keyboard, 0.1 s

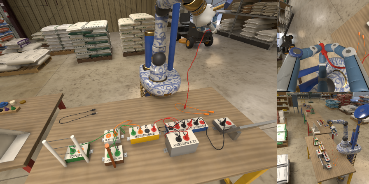R 349 134 664, 70 60 39, -53 80 -28, 10, tips 0 -12 145, 12 6 145, -12 6 145. Base. Camera 714, -3 60 80, 100 6 0

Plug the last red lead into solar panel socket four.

> x10
